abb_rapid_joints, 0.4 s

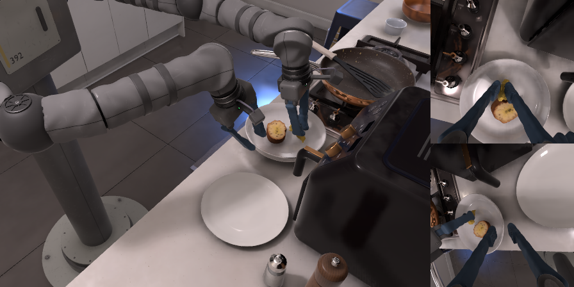R joints 88 7 -86 65 -123 81 -125, 685 84 989, 30 30 -91, -26 -89 -38, 27. L joints 82 18 -72 44 -141 98 -11, 771 209 950, 24 -2 -97, -9 -100 0, 10. Camera 875 -500 1598, -31 62 -72, 89 45 0
T_ROB_R: MoveAbsJ [87.5,7.0,-85.8,65.1,-123.1,80.8,-125.3], vmax, fine, tool0;
T_ROB_R: g_MoveTo 27.4;
T_ROB_L: MoveAbsJ [81.8,17.6,-72.3,43.8,-141.1,98.0,-10.6], vmax, fine, tool0;
T_ROB_L: g_MoveTo 10.0;

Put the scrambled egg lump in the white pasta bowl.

T_ROB_R: MoveAbsJ [87.5,7.0,-85.7,65.2,-123.1,80.7,-125.2], vmax, fine, tool0;
T_ROB_L: MoveAbsJ [79.9,17.1,-72.1,43.0,-141.0,95.6,-9.9], vmax, fine, tool0;
T_ROB_L: g_MoveTo 34.0;
